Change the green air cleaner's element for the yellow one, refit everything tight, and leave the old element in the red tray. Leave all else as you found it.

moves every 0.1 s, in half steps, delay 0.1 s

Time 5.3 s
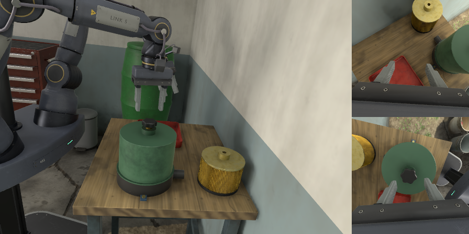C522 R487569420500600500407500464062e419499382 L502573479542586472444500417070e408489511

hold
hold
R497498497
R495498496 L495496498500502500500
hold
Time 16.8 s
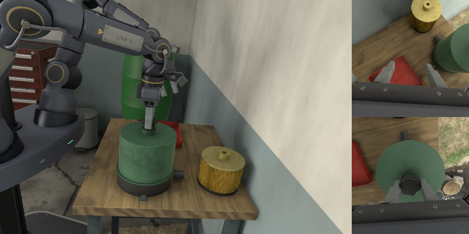C522 R488581420500600500501500400044e426505375 L502573478541586472444500417070e408489511

R496496498500396500500e515518476
R496496498500392500500
R496494498500390500500
R496494498500392500500
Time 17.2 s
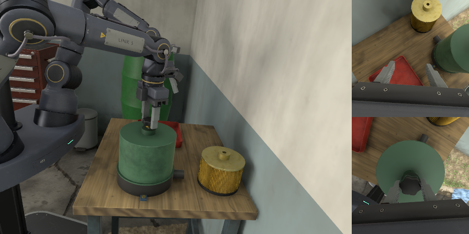C522 R488581420500600500568500427044e428508371 L502573478541587472444500417070e408489511

R496494498500392500500
R498496499500390500500
R498498499500394500500e514524482
R498498499500400500500
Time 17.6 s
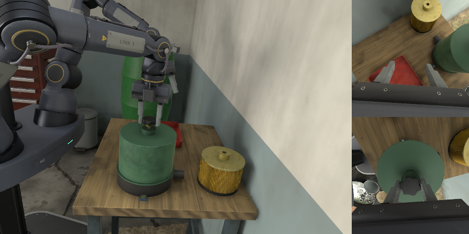C522 R488581420500600500600500496044e430511367 L502573478541586472444500417070e408489511

R496498498500434500500
R498498499500474500500
hold
hold
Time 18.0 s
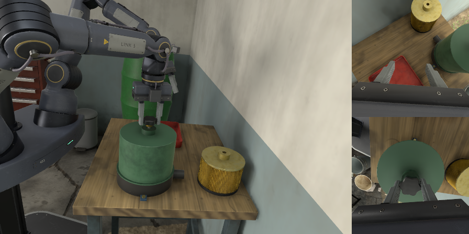C522 R488581420500600500594500534044e432514365 L502573478541587472444500417070e408489511

R496490498
R496478498
R498458499
R496444498
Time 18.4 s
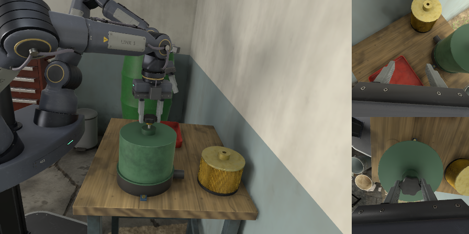C522 R487578420500600500594500534044e432513365 L502573478541587472444500417070e408489511

R488444492500504500500
R477458483500508500500
R462482468500512500500
R444498453500518500500
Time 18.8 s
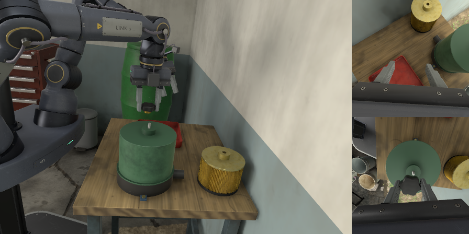C522 R485568418500600500595500530044e428510365 L502573478541587472444500417070e408489511

R428506441500524500500
R416508434500528500500e420464443
R411510430500532500500
R409514429502532501500 L497498497
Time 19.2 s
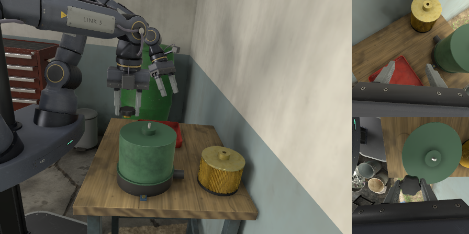C522 R470570405501600500599499513044e414503355 L502573478541586472444500417070e408489511

R414524433501532503500 L495500487
R424536440499530502500 L492498470
R443560455499526502500 L487500442
R463582470500524500500 L480500417
